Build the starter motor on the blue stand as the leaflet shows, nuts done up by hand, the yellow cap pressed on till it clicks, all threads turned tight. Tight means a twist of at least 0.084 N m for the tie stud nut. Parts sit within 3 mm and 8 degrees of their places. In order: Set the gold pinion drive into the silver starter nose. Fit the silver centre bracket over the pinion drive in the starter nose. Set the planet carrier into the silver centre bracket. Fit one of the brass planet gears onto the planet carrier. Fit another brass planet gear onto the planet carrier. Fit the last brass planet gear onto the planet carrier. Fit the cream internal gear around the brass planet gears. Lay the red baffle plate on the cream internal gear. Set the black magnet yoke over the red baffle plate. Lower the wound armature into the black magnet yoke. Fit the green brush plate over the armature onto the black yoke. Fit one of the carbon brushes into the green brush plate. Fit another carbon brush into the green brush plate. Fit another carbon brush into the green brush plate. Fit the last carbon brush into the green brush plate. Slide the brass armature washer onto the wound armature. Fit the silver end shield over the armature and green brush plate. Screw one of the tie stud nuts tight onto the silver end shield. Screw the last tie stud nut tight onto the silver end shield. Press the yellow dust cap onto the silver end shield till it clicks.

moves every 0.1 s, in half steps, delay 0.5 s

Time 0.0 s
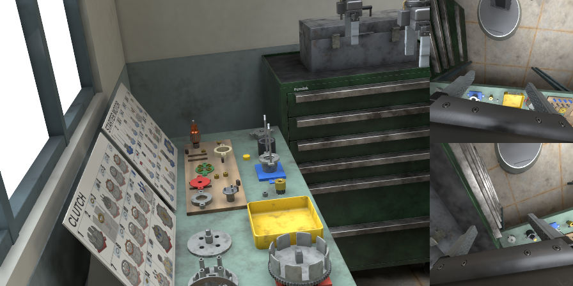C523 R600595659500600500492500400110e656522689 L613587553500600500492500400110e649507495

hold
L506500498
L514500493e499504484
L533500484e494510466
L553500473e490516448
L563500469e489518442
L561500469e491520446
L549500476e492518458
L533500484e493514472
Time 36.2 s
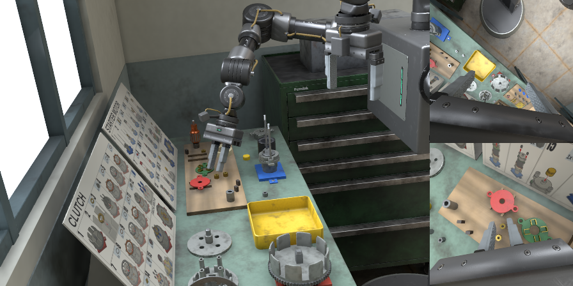C523 R482666585467587463425500567025e525576661 L561587502500600500552500415110e601522451

R500500500500500500475
R500500500
hold
hold
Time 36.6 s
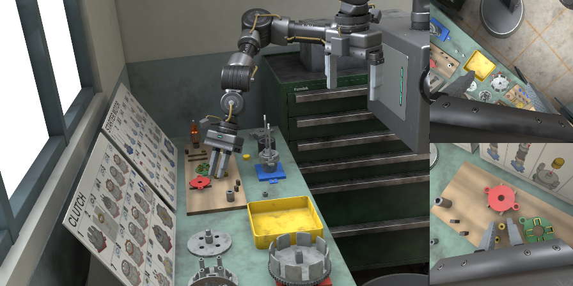C523 R481670585467587463425500567025e525578661 L561587502500600500552500415110e601522451

hold
hold
hold
hold
R502482500
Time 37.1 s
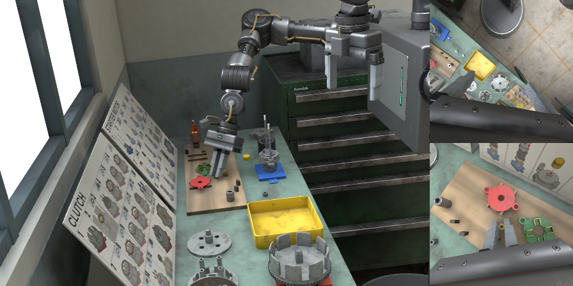C523 R481670585467587463425500567013e525578661 L561587502500600500552500415110e601522451

R504460502500502500500
R510428506500510500500e514442507
R523404511500520500500e522422507
R537392516500530500500e528410507
R551392520500536500500e534410502
R563398523500540500500e538406496
R575412524500540498500
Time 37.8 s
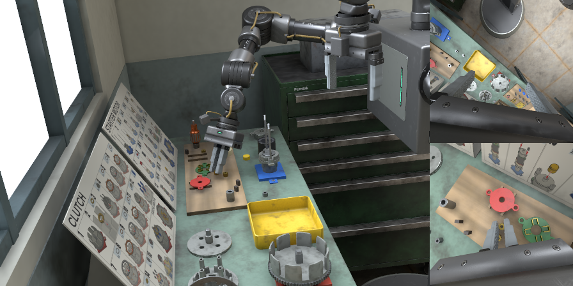C523 R482665585466587463426500567013e525576662 L561587502500600500552500415110e601522451

R593432520500540498500
R603462515502540498500
R602510505502540500500
R592550496502540500500e496474378
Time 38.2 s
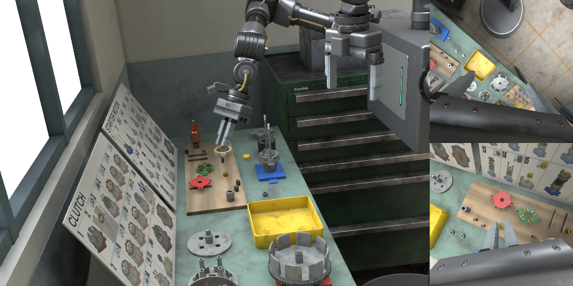C523 R491642589458586472444500583013e532556663 L561587502500600500552500415110e601522451

R574578488502538498500e483502359
R551582486502534498500e481524363
R533568488500526498500e483532397
R520546493500516500500
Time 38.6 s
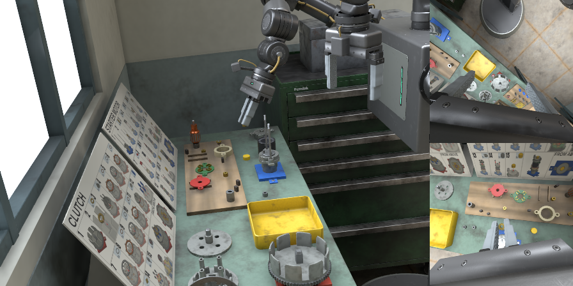C523 R510633592452586484469500595013e538542655 L561587502500600500552500415110e601522451

R508520498
R504506500500502500500
hold
R500500500
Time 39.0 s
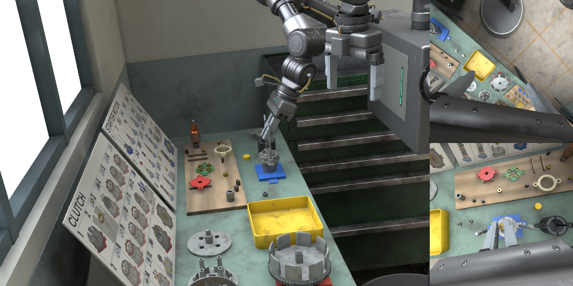C523 R522648590450587496491500600013e535545630 L561588502500600500552500415110e601522451

hold
hold
hold
R500506500
R500512500
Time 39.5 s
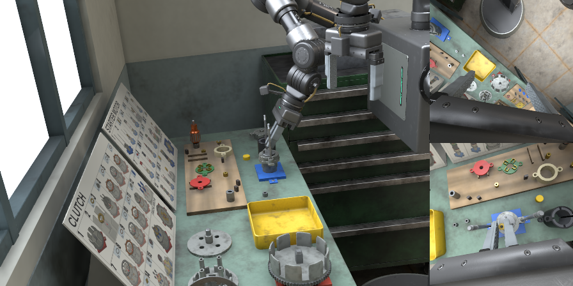C523 R523651590450587497494500600013e534546626 L561587502500600500552500415110e601522451

R500516500
R500516500
R500516500
R500514502
R500508502
R500504500
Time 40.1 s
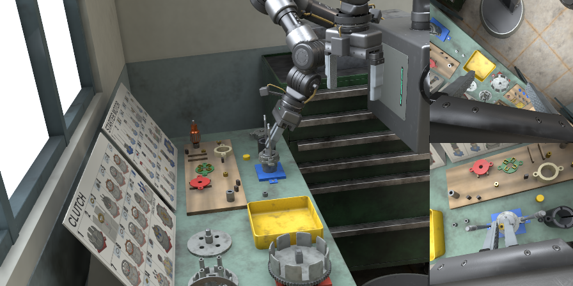C523 R523652590450587497494500600013e534547625 L561587502500600500552500415110e601522451

hold
hold
hold
R500500500500500500510
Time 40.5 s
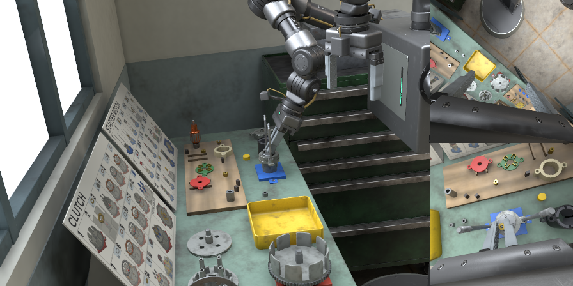C523 R522655590450587497494500600013e532551624 L561587502500600500552500415110e601522451

R500500500500500500505
hold
hold
hold
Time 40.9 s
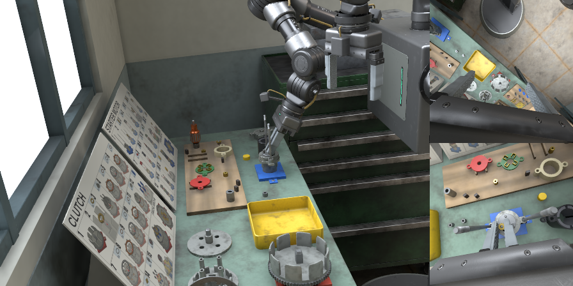C523 R522656590450587497494500600013e532551624 L561587502500600500552500415110e601522451

hold
R500484500
R500466500
R500434500
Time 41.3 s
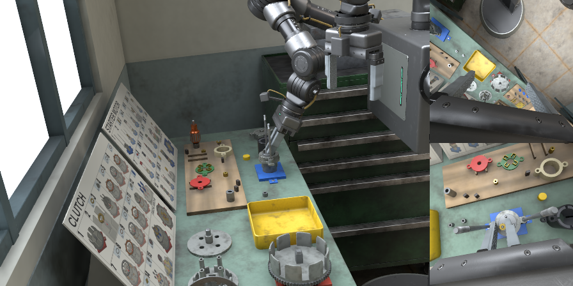C523 R522656590450587497494500600018e532551624 L561587502500600500552500415110e601522451

R502410502
R502394502e555414553
R500394500e557420553
R490408498500494500500e547440558
R478430499500486502500
R456468500498470506500
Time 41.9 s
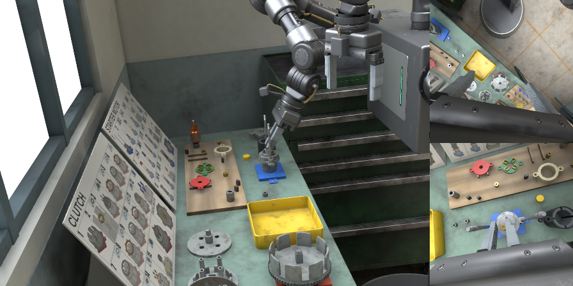C523 R522647590450587497494500600018e537541629 L561587502500600500552500415110e601522451

R436502499496452508506
R426532498494436510500
R424546498493426514500e455614636
R428558497491422516500
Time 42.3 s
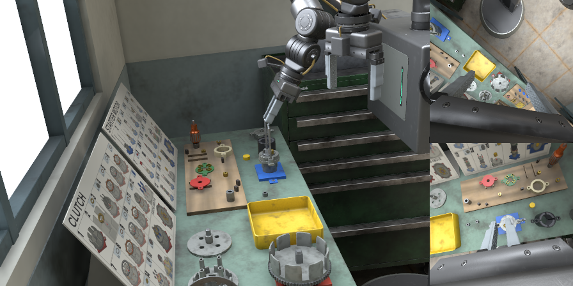C523 R522627589450586496491500600018e546529640 L561587502500600500552500415110e601522451

R434562497489422515500
R440568497487422513500
R446570497486422511500
R452574496485422511500e496604546
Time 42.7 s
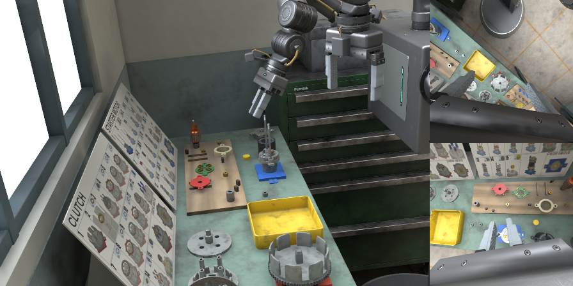C523 R510628589450583476458501591024e538544662 L561587502500600500552500415110e601522451

R460574496482422509500
R472570497484430505500
R484562499486442503500
R494544498490460502500
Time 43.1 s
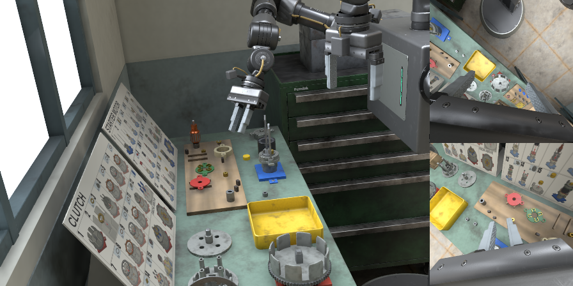C523 R497641588464577447418501557024e535571684 L561587502500600500552500415110e601522451

R500530498494474502500
R502512498498486500500
hold
R500500500500500500500
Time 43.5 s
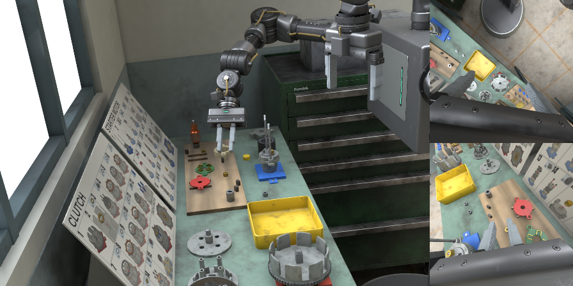C523 R490655587492570429401501511024e532585683 L561587502500600500552500415110e601522451

hold
hold
hold
hold
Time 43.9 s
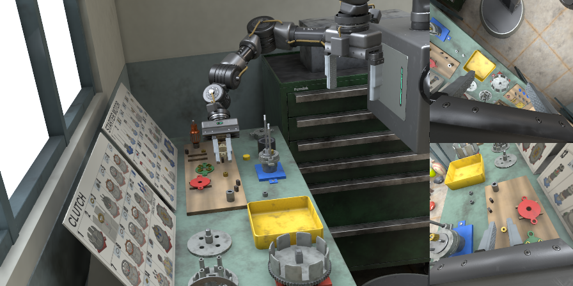C523 R489660587504567426400500494024e531588680 L561587502500600500552500415110e601522451

R500510500
R500520500
R500536500
R500542500
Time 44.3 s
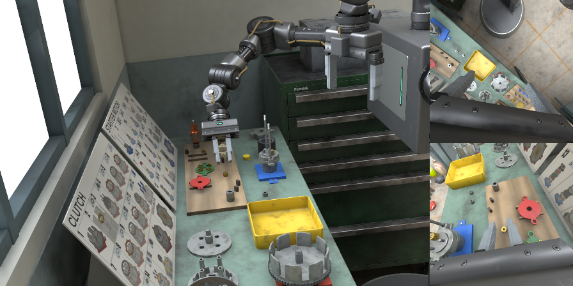C523 R489660587504567426400500495024e531588681 L561587502500600500552500415110e601522451

R500538500
R500524500
R502512500
hold
R500500500
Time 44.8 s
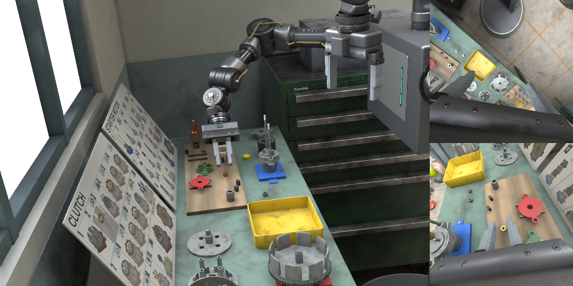C523 R489665587504567426400500495024e530592680 L561587502500600500552500415110e601522451

R500500500500500500476
hold
hold
hold
